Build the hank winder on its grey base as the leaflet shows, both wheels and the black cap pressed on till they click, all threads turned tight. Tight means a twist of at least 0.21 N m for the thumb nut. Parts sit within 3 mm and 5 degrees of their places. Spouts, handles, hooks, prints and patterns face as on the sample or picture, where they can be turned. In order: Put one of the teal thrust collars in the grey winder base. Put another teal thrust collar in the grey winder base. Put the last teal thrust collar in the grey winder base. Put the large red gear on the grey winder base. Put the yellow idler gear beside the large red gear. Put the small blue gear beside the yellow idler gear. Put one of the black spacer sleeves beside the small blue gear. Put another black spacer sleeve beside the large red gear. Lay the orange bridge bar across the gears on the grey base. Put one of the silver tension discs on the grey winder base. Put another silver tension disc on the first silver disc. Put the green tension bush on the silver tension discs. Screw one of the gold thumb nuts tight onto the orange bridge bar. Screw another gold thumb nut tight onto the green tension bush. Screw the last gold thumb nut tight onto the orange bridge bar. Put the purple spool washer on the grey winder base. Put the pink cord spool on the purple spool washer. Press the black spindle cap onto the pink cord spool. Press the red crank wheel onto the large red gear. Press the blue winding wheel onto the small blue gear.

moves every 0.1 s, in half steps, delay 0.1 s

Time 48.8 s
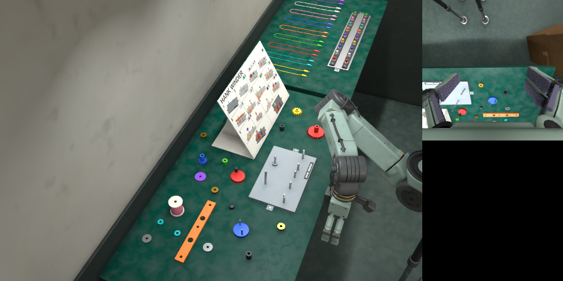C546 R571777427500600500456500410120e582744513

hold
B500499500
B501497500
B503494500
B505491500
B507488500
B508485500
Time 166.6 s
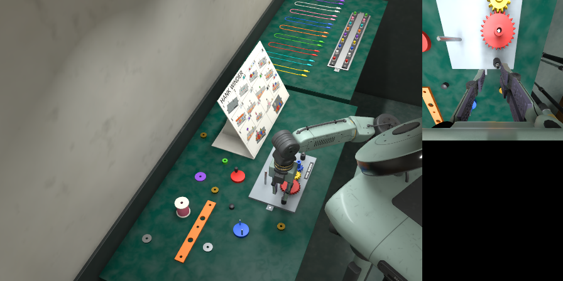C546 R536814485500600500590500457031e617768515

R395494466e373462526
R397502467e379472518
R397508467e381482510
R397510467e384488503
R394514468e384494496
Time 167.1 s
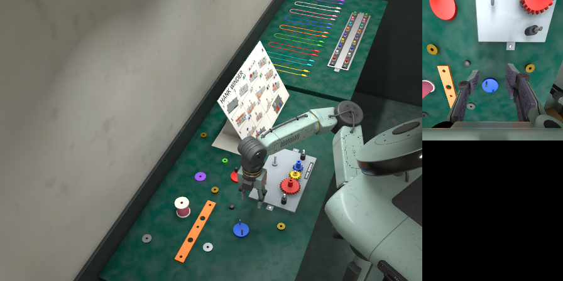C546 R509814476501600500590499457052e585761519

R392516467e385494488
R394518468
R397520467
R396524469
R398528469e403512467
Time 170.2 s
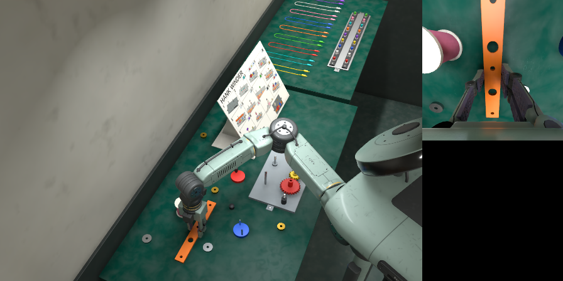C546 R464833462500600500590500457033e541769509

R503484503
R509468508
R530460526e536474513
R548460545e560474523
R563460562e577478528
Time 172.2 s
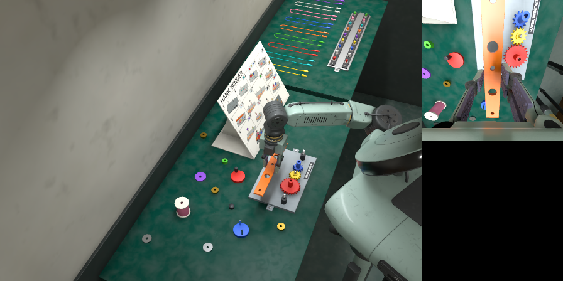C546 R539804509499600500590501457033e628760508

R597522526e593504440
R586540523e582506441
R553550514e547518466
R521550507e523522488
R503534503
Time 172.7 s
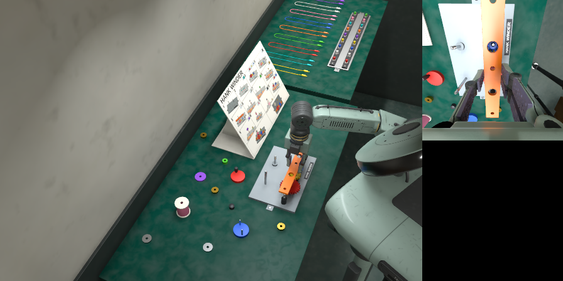C546 R556815513500600500590500457033e645764497

R500518500
hold
R498502499
hold
R500500500
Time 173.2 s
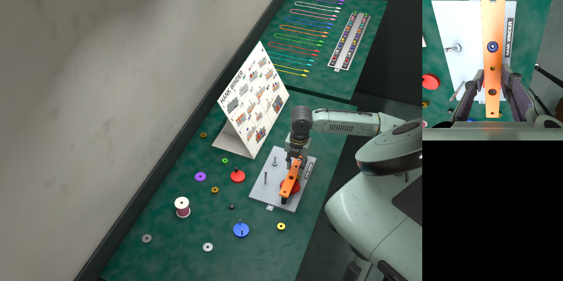C546 R556816513500600500590500457033e645765497

hold
R500502500
R500506500
R500510500
R500510500
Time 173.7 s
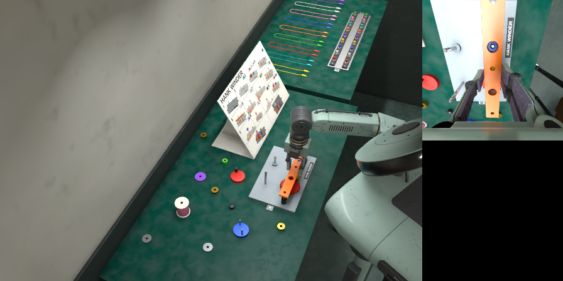C546 R556817513500600500590500457033e645766497

R500510500
R500510500
R500512500
R500512500
R500512500
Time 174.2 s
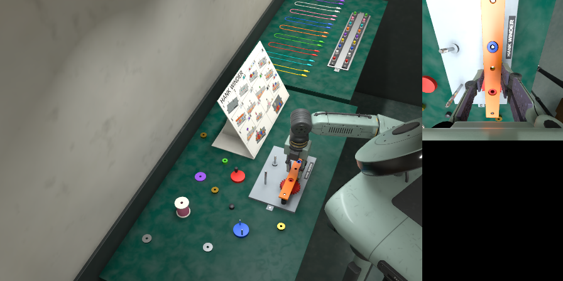C546 R556820513500600500590500457033e645768497

R500512500
R500510500
R500510500
R500512500
hold
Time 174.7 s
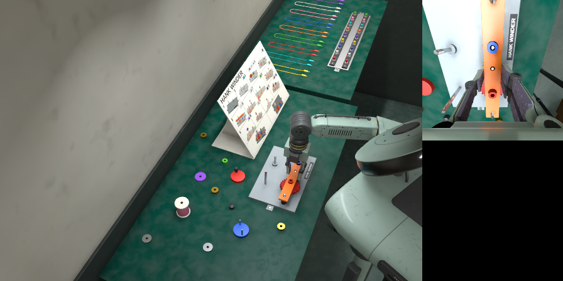C546 R556823514500600500590500457033e645770498

hold
hold
R500500500500500500512
hold
hold
hold
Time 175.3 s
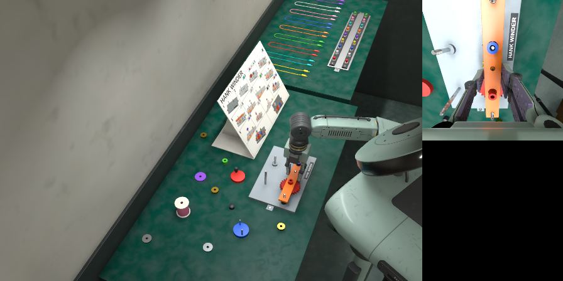C546 R556824514500600500590500457040e645770498

hold
hold
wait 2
R499482497
R494462493e496474498
R478454471e484464506
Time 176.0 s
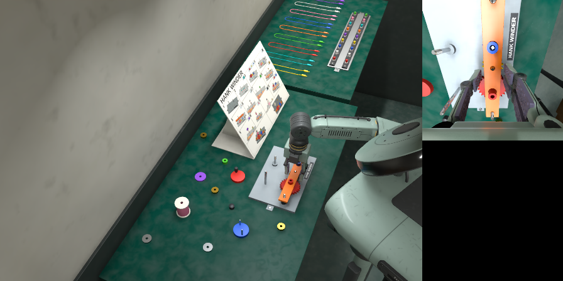C546 R556821513500600500590500457046e645767498

R460460446500500500506e469464517
R445472424e453466528
R436482410e439464535
R432492404e427462538
R430498405e414462539
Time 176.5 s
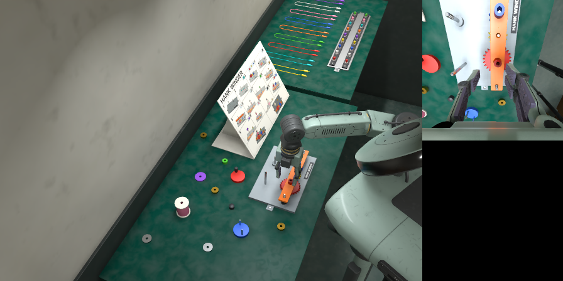C546 R544813496500600500590500457052e632758505

R424502407e398462539
R420506412e385482545
R418510417e370502545
R410512420e358504537
R408512426e352518530
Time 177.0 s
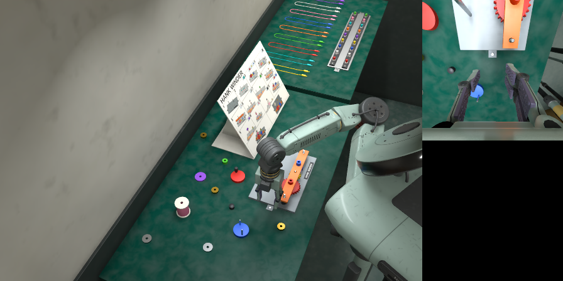C546 R521815471500600500590500457052e600753515

R405512431e352518515
R401516436e359506499
R398518443e370494484
R396518447e376496475
R395518451e383504469
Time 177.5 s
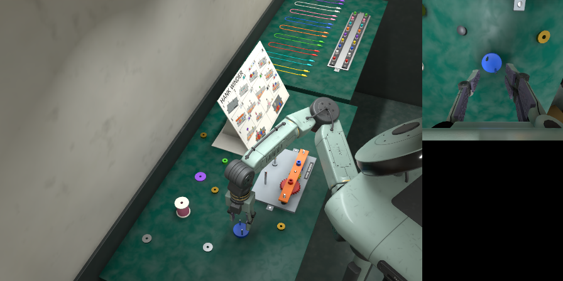C546 R498818456501600500590499457052e563754514

R394522453e389510464
R400526455e399516461
R429532468e428516469
R461534484
R484528496
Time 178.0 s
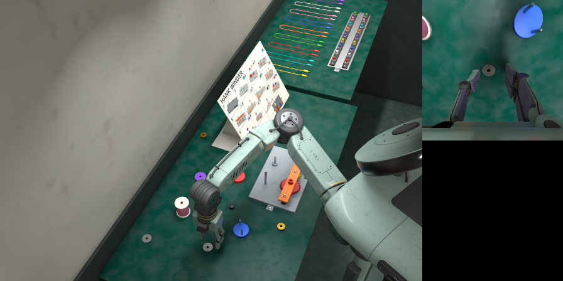C546 R475825445501600500590499457052e541757506

R496518500
hold
hold
hold
R499514502
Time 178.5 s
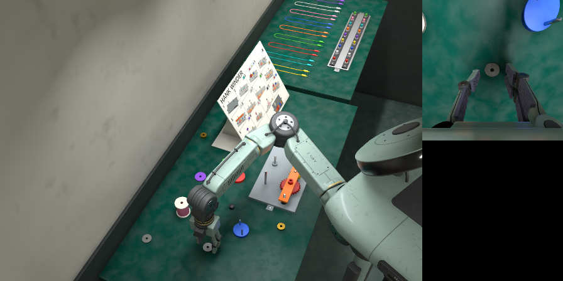C546 R474828445500600500590500457052e540759506

R498528504500500500490
R499528502
R500516500
R500508500
hold
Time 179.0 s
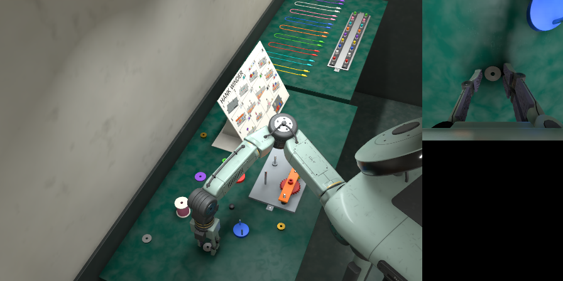C546 R474833445500600500590500457042e540762507

hold
R500500500500500500460
hold
hold
hold
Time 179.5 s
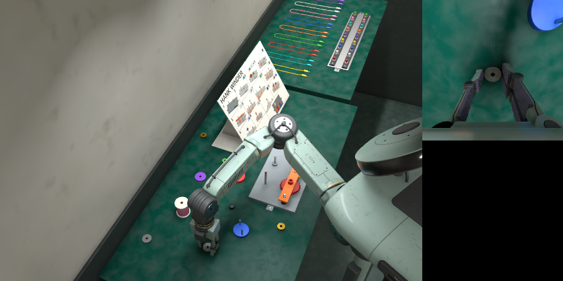C546 R474834445500600500590500457032e540762507

hold
hold
hold
hold
hold
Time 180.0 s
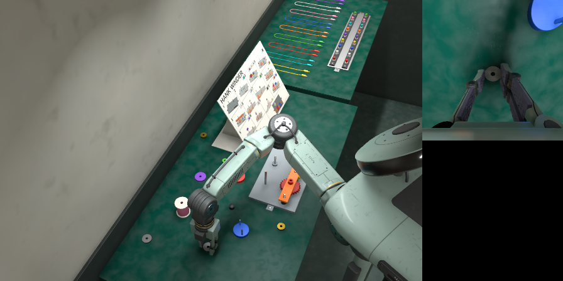C546 R474834445500600500590500457031e540762507

hold
R503484503
R507470514e516480503
R517464538e539478515
R528466562e561484526
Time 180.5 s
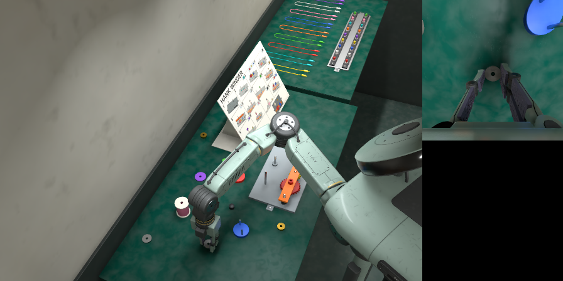C546 R476829448500600500590500457031e544759508

R536466585e577490533
R538466594e584492532
R539468597e586494528
R542470596e584496523
R544472595e584496518
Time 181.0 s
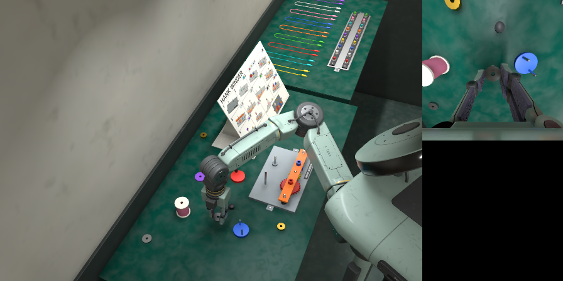C546 R486820472499600499590500457031e565757516

R550472597e586496513
R553472594e586498508
R558474592e583502505
R563476588e584502501
R564478584e581502498
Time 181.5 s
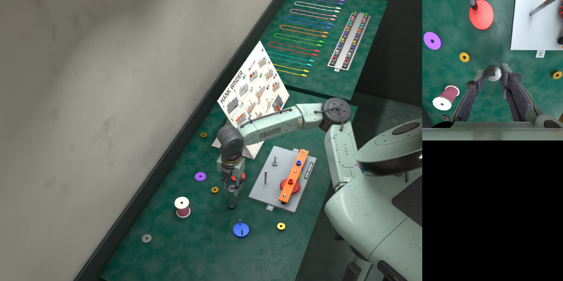C546 R500813496499600500590500457031e588757518

R571478583e584502492
R573480579e581502489
R578482577e580508486
R582484574e579510484
R585490571e578510479
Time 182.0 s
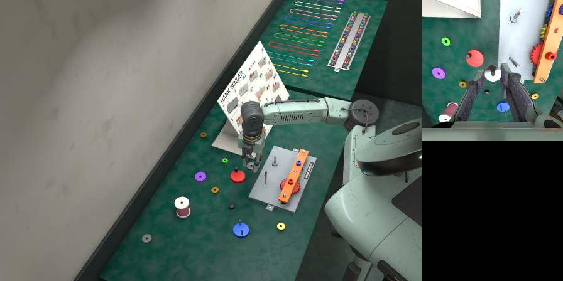C546 R520808517499600500590500457031e610759515

R586494569e573510477
R583508566e566518478
R577522563e559522479
R551538544500500500500
R522542520
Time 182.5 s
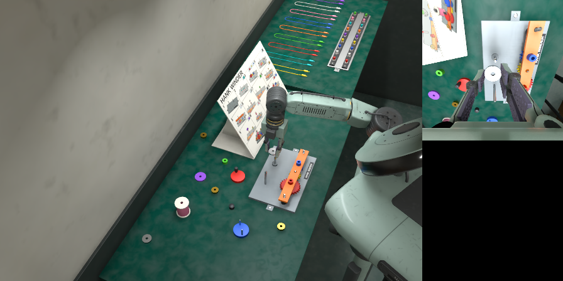C546 R540813533499600499590501457031e626764510

R503534503
R500520500
hold
hold
hold
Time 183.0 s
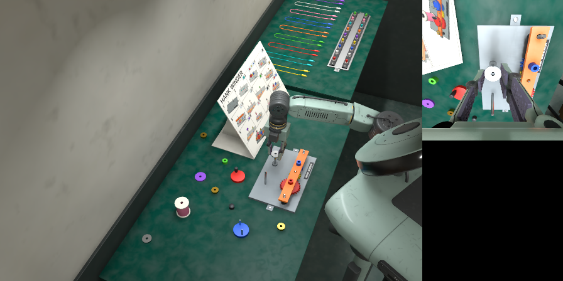C546 R540816533499600500590500457031e627767510

R498502499
R500504500
R500508500
R500510500
R500512500
R500512500
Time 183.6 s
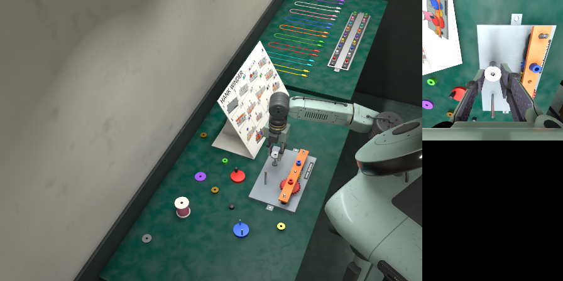C546 R540818533499600500590500457031e627768510

R500512500
R500512500
R500512500
R500512500
R500510500
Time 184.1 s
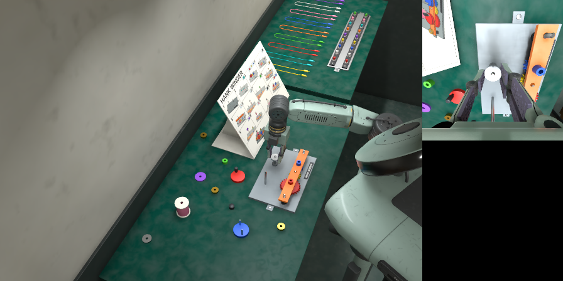C546 R540822533499600500590501457031e627770510

R500512500e500500500
R500512500e500500500
R500512500e500502500
R500512500
R500512500
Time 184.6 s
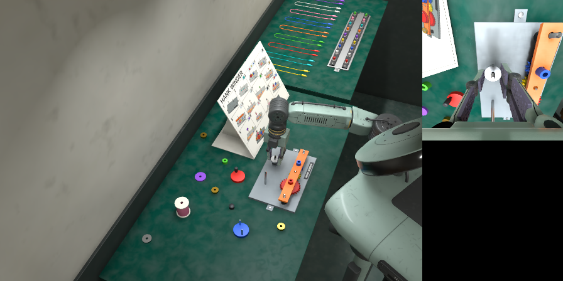C546 R540825533499600500590500457031e627771510

R500512500
R500512500
R500512500
R500512500
R500510500
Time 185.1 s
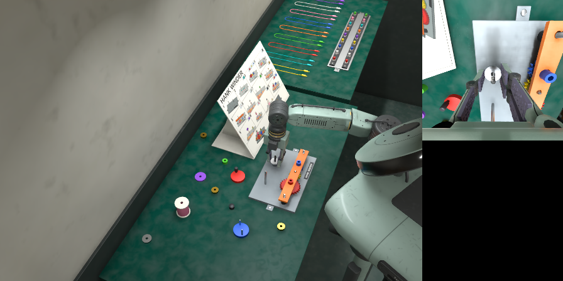C546 R540828533499600500590500457031e628773511

hold
hold
R500500500500500500514
hold
hold
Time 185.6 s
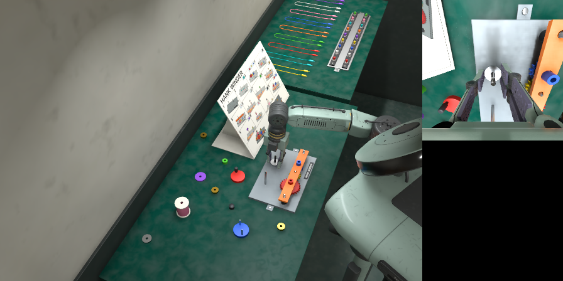C546 R540829533499600500590500457037e628773511

hold
hold
hold
R500482500
R496462498
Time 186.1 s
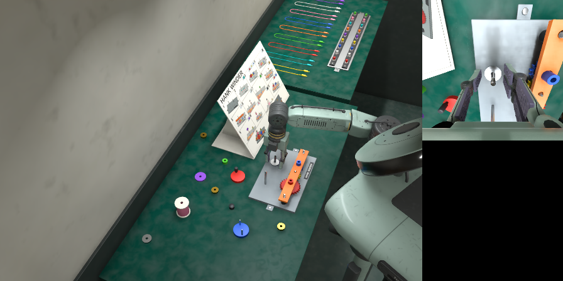C546 R540828533499600500590500457045e628773511

R482440490e483466504
R464434482500500500507e466458509
R437436473e443454517
R416446467e423462524
R402460460e411470525
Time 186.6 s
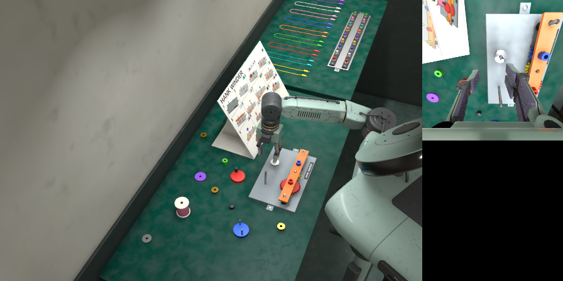C546 R528812528500600500590500457052e617763514

R398474459e405478523
R396484458e403482519
R396488458e400484514
R398492454e401486508
R397496452e399492503
